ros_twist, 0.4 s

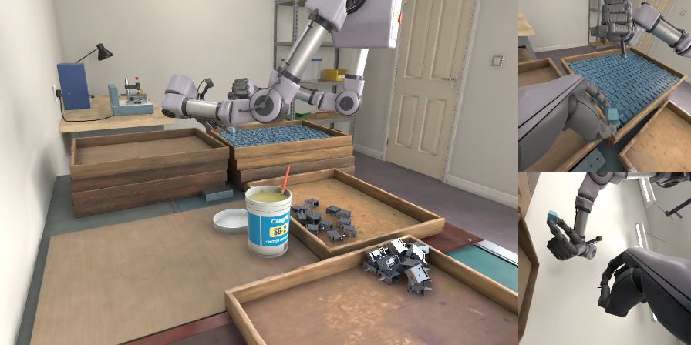R 496 -5 325, 82 57 -5, -46 72 52, 0, tips 15 41 108, 21 50 109, 5 44 65, -12 41 58, -28 39 53. L 418 134 224, -63 -22 -75, -45 88 12, 16, tips 16 -24 124, 22 -66 126, 5 -46 62, -12 -43 55, -28 -41 51. Base. Camera -175 1177 476, 39 -86 -33, -91 -41 0

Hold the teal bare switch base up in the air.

right_twist: {linear: {x: 0.000, y: 0.000, z: 0.000}, angular: {x: 0.00, y: 0.00, z: 0.00}}
right_gripper: {position: 0.000}
right_thumb: {thumb_x: 0.000, thumb_y: 0.000, thumb_z: 0.000}
right_index: {index_x: 0.000, index_y: 0.000, index_z: 0.000}
right_middle: {middle_x: 0.000, middle_y: 0.000, middle_z: 0.000}
right_ring: {ring_x: 0.000, ring_y: 0.000, ring_z: 0.000}
right_little: {little_x: 0.000, little_y: 0.000, little_z: 0.000}
left_twist: {linear: {x: 0.116, y: -0.163, z: 0.043}, angular: {x: 0.01, y: -0.01, z: 0.30}}
left_gripper: {position: 0.001}
left_thumb: {thumb_x: -0.002, thumb_y: -0.010, thumb_z: -0.004}
left_index: {index_x: 0.000, index_y: 0.007, index_z: -0.005}
left_middle: {middle_x: 0.000, middle_y: 0.003, middle_z: 0.003}
left_ring: {ring_x: 0.000, ring_y: 0.000, ring_z: 0.000}
left_little: {little_x: 0.000, little_y: 0.000, little_z: 0.000}
cmd_vel: {linear: {x: 0.000, y: 0.000}, angular: {z: 0.000}}
